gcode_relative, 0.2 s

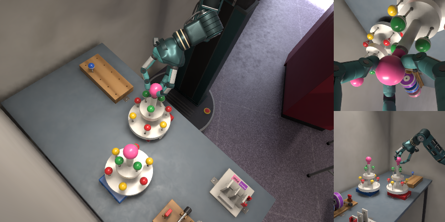R 507 104 269, 58 15 -80, -49 85 -19, 33, tips 0 -24 151, 23 13 152, -21 12 151. Camera 872 328 913, -45 -20 -87, -64 75 15

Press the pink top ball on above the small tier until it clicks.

G91 G1 X0.9 Y-0.3 Z-5.9 A0.0 B0.0 C0.0 S18.3
